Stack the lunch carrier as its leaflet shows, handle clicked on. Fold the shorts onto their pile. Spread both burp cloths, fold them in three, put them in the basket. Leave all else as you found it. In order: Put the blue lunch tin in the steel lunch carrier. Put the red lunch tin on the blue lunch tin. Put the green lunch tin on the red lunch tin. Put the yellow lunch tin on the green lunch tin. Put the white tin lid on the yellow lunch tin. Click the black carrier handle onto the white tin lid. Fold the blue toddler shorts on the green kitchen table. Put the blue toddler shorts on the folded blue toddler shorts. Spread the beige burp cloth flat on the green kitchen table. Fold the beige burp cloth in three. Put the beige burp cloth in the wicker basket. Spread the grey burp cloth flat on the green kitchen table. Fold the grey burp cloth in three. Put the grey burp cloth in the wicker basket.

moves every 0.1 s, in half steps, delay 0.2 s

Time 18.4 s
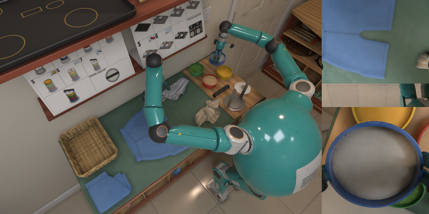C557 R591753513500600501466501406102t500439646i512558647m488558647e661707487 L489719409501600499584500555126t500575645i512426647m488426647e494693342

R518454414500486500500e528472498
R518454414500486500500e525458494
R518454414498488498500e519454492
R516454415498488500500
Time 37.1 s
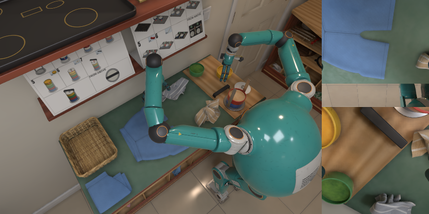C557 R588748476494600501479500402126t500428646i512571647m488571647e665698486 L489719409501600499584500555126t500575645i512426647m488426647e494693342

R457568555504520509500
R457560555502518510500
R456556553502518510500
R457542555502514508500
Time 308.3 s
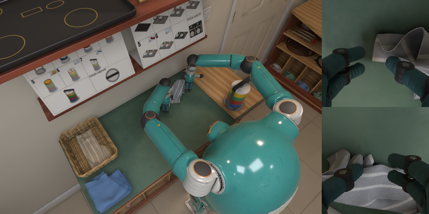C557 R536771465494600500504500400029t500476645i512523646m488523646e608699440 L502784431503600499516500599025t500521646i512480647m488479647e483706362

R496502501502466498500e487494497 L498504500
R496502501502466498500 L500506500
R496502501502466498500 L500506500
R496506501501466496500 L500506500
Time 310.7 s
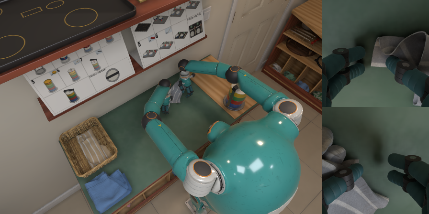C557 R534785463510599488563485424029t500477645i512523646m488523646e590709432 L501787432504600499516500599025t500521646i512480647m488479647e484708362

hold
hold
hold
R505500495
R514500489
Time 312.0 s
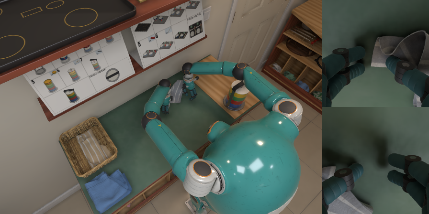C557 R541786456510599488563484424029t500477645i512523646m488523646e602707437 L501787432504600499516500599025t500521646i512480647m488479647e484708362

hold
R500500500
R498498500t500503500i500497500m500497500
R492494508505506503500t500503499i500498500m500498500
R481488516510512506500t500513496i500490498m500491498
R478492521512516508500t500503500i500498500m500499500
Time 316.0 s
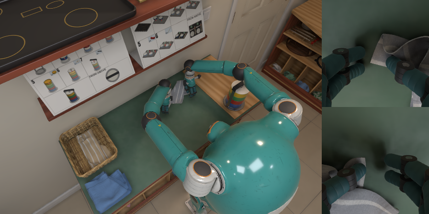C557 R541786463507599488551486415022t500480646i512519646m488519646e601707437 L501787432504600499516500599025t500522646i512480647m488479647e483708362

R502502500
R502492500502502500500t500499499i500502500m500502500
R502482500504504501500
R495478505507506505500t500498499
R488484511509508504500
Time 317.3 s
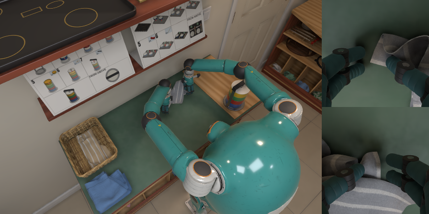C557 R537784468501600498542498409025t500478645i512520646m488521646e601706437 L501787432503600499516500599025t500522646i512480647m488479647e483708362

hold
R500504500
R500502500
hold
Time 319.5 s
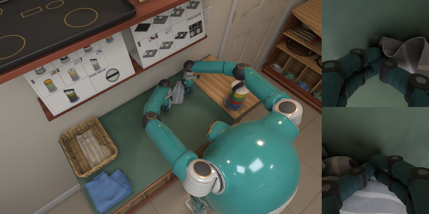C557 R537786468501600498542498409000t500492647i512504647m488506649e601707437 L501787431504600499516500599000t500500644i512499645m488500646e483708362

Rt500530481i500480488m500474485 Lt500478484i500518490m500518489
Rt500530480i500479487m500473484 Lm500518489
hold
Rt500521485m500486491
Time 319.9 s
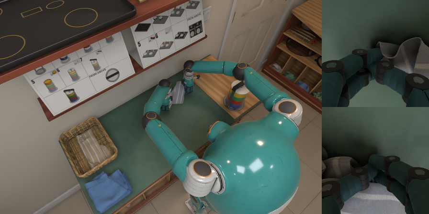C557 R537786467501600498542498409000t500500643i512500645m488496644e601708437 L501787432504600499516500599000t500497642i512502644m488504644e483708362

Ri500482489m500486491
hold
hold
hold
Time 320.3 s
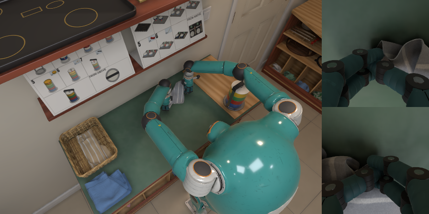C557 R537787467501600498542498409000t500502642i512499644m488493642e601708437 L501787432503600499516500599000t500497642i512502644m488504644e483708362

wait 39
R503490497 L502490498500500502500
R507478494502500500500 L505480493
R507472494 L505474493501500504500
R508476492502500502500 L505476493501500504500
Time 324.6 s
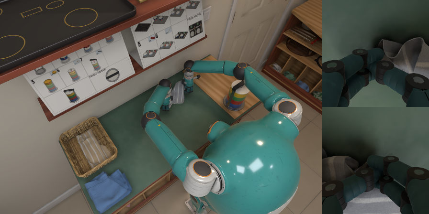C557 R538784467501600498542498409000t500502642i512499644m488493642e603706438 L502784431503600500516500599000t500497642i512502644m488504644e482706361

R508476492502500502500 L505476493
R508476492 L505476493500500502500t500508504i500494503m500492503
L503486495t500509503
R502496498500500500500t500497502i500502501m500508503 Li500494503m500492503
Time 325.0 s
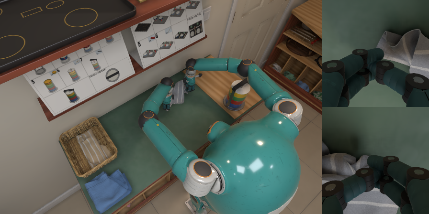C557 R540779465500600500542500409000t500502642i512499644m488493642e607703440 L503779429500600500516500599000t500498643i512501644m488503644e480702360

L500500500t500507502m500494502
Rm500507503 Lt500507502
Rt500501500i500498499m500503501
Rt500498500i500499499m500504501 Lt500507501i500495501m500493502
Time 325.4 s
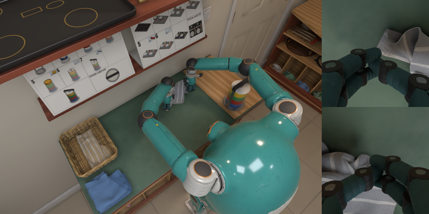C557 R540779465500600500542500409000t500501643i512502646m488497643e608702440 L503778429500600500516500599000t500500643i512499646m488501645e480702360

Rt500496501i500501500m500506502 Lt500506501
Rt500495502i500502501m500507503 Li500495501m500493502
Rt500495502 Lt500505501i500496502m500494502
Rt500494502i500502501m500508503 Li500495502
R498498500t500489502i500507501m500512504 L500498502500502500500t500511502i500490503m500488504
R498496502t500478503i500518502m500524505 L500496502t500522504i500478504m500476505
R498494502t500468503i500528502m500532505 L500494502500502500500t500532504i500469504m500466505
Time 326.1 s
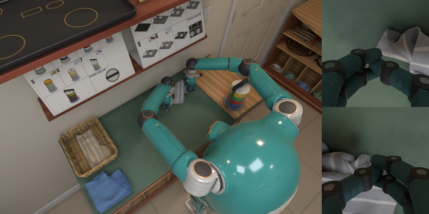C557 R540778465500600500542500409000t500500642i512503645m488497643e607702440 L503778429500600500516500599000t500501641i512499644m488501644e480702360

R498494502t500468504i500527502m500536506 L500494502500502500500t500529503i500473502m500470503
R498494502i500516500m500523502 L500494502500502500500t500516500i500485500m500483500
R498494502t500493500 L500494502500502500500t500505500i500494499m500494499
R498494502i500501499m500503499 L500494502500502500500i500499499m500499499
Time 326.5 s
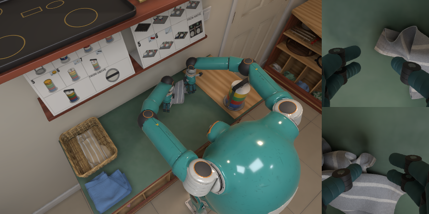C557 R539777466500600500542500409042t500469645i512529648m488528648e607702440 L503777430500600500518500598046t500533645i512470648m488469649e480701361

R498494502t500501500m500500499 L500494502500504500500t500499500i500501499m500501499
R498494500m500499499 L500494502t500498500
R500494500e498490500 L500494502500502500500m500501499
R500496502m500499500 L500496502500502500500
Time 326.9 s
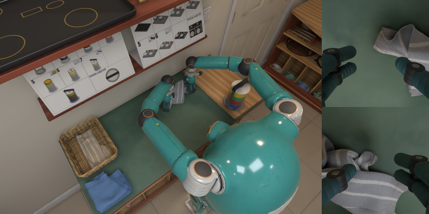C557 R539776466500600500542500409045t500468645i512530647m488531647e607701440 L503776430500600500520500598046t500533645i512469647m488469647e480701361

R499494504i500499500 L500496502500502500500i500501500
Rt500501501m500499500 Lm500501500
L500498502t500499501
hold
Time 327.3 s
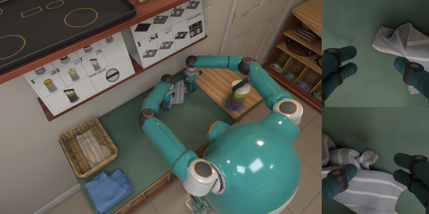C557 R539775466500600500542500409044t500469645i512530647m488530647e606700440 L503775431500600500521500598045t500532645i512470647m488470647e481700361

Rt500501500
Rt500502500i500498500m500498500 L500500500500502500500t500498500i500502500m500502500
R496508501500494500500t500505499i500497499m500496499 L495508505500512500500t500495499i500505499m500504499
R491520504502488502500t500501500i500499500m500498500 L488516513502522500500t500498500i500502500m500502500
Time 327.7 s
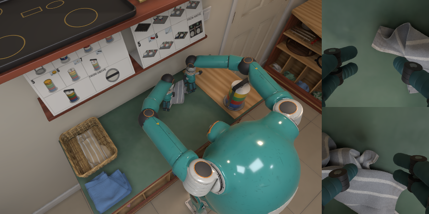C557 R539775466500600500542500409042t500470646i512529647m488529647e606700440 L503775431500600500522500598043t500531646i512471647m488471647e481700361

R489526505502488502500 L485522516502530500500
R491524504502488502500 L487522517502532500500i500499500m500499500
R493522504 L491522514502524500500t500501500
R497522505500496500500 L494522510502512500500
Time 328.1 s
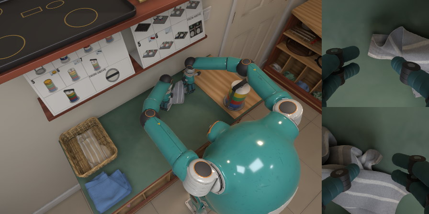C557 R537779467499600501550502413039t500471646i512528647m488527647e604703439 L500779434501600501541499591039t500528645i512473647m488473647e483703363

R497520503 L497522505
R498518500 L498522502
R498518502 L500520502
R498520502 L502520502
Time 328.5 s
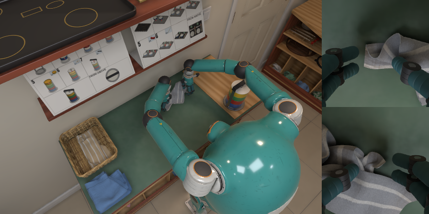C557 R536784468499600501551502414040t500471646i512528647m488528647e602706438 L499784435501600502546498589040t500529645i512472647m488472646e485706363

R500514500 L500514502
R500506500
Rt500499500
L500500500
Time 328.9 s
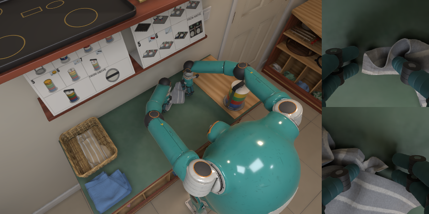C557 R536786468499600502551502414039t500472645i512528647m488528647e601707437 L500786436501600502546498589040t500529645i512472647m488472646e487708364

Rt500502500i500498500m500497500 Lt500498500i500503500m500502500
Rt500504500i500495500m500494500 Lt500495500i500505500m500505500
Li500505500
Rt500504501i500495500m500494500 Lt500495500i500505500m500505500
Rt500504501i500495500m500494500 Lt500495500i500505500m500505500
Rt500504500i500495500m500494500 Lt500495500i500505500m500505500
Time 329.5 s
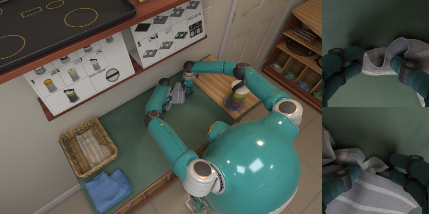C557 R536786468499600502551502414032t500475645i512524647m488523647e601707437 L500787436501600502546498589032t500525645i512477647m488476646e486708364

Rt500505500i500495500m500494500 Lt500495500i500505500m500505500
Rt500506500i500495500m500494500 Lt500495500i500505500m500505500
Ri500495500m500494500 Lt500495500i500505500m500505500
Rt500506500i500495500m500494500 Lt500495500i500505500m500505500
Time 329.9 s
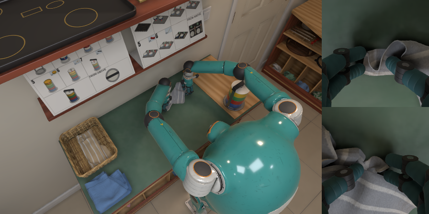C557 R536786468499600502551502414022t500478646i512519647m488516647e601707437 L500787436501600502546498589021t500520645i512482647m488481646e486708364

Rt500506500i500495500m500494500 Lt500495500i500505500m500505500
Rt500506500i500495500m500494500 Lt500495500i500505500m500505500
Rt500506500i500495500m500494500 Lt500495500i500505500m500505500
Rt500506500i500495500m500494500 Lt500494500i500506500m500505500
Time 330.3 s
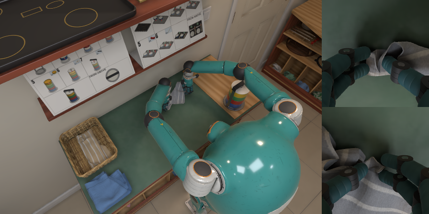C557 R536786468499600502551502414011t500484646i512513647m488510647e601707437 L500786436501600502546498589011t500515646i512487647m488487647e486708364

Rt500506499i500495500m500494499 Lt500494500i500506500m500505500
Rt500507499i500495500m500494499 Lt500493500i500506500m500506500
Rt500506499i500495500 Lt500495499i500507499m500506500
Rt500501500i500494500 Lt500498499i500508499m500506500
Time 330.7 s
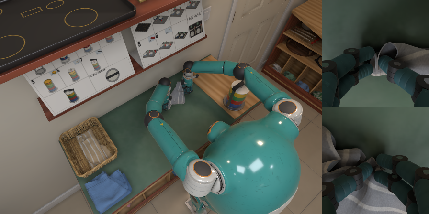C557 R536786468499600502551502414000t500489646i512508647m488504647e601707437 L500786436501600502546498589003t500511647i512492648m488491647e486708364

Ri500494499 Lt500498498m500507499
Rt500506498i500496498m500494498 Lt500486494i500510495m500509496
Rt500519491i500488493m500486493 Lt500473487i500518490m500516491
Rt500529483i500481488m500478487 Lt500464478i500525484m500523485
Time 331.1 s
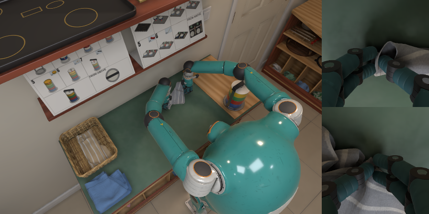C557 R536786468499600502551502414000t500489646i512504647m488503648e601707437 L500786436501600502546498589000t500512647i512495648m488496648e486708364

Rt500532479i500478486m500474484 Li500526484
Rt500526482i500483490m500479487
Rt500521485i500485491m500483489
Rm500484490
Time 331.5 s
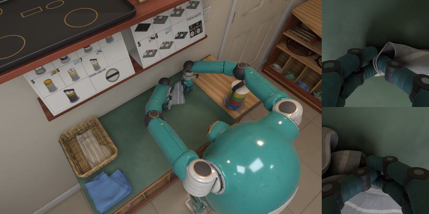C557 R536786468499600501551502414000t500500642i512497642m488495643e601707437 L500786436501600502546497589000t500510647i512495648m488496647e486708364

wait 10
R503490497 L501492496498500500500
R507478494 L502480491
R509472494500500498500 L504472491498500502500
R508470492498500498500 L505470493
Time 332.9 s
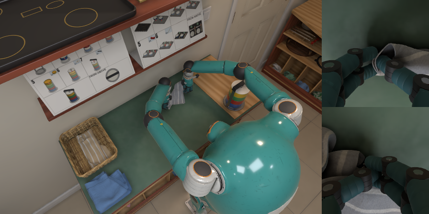C557 R536784468499600501551502414000t500500642i512496642m488494643e603706438 L500784435501600501546498589000t500509646i512495648m488497646e485706363

R506472490 L505472493
R505476493 L505476493498500500500
R503484497 L503484495
Rt500515491i500491495m500492494
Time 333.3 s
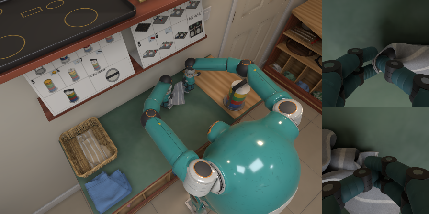C557 R538778466500600501551501414000t500500642i512496642m488494643e606702439 L501778433500600501545500589000t500509646i512495648m488497646e483702362

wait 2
Rt500516490i500490495m500490494
Rt500510493i500494497m500494496
Rt500505497i500499500m500499499
Rt500499499i500503501m500503501
Rt500495502i500506503m500506503
R502500498t500494502i500507503m500507503 L500498498
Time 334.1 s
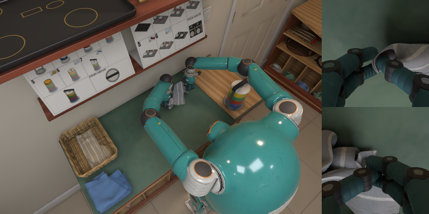C557 R538777466500600500551501414000t500499642i512498643m488497643e606702439 L501777433500600500546500589000t500509646i512495648m488497646e483702362

R507490492498500500500t500487503i500514504m500514504e511486504 L502480489500502502500
R515478484497500503500t500473504i500529505m500529505 L503456479503506505500
R518470480497500505500t500461503i500540504m500535504 L504440471506506509500
R522472477497500505500t500465502i500535502m500536502 L505436466506506509500
